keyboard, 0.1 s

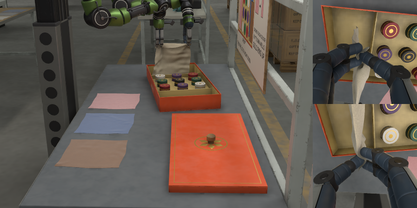R 5 468 2228, 1 100 0, 12 0 -99, 0, tips 0 -9 145, 12 1 147, -12 2 146. L 162 470 2246, 0 100 0, 12 0 -99, 0, tips 0 0 143, 12 -12 145, -12 -11 145. Base. Camera 1480, -1 34 94, 100 2 0

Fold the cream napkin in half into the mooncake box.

R> s1 L> d1 s2
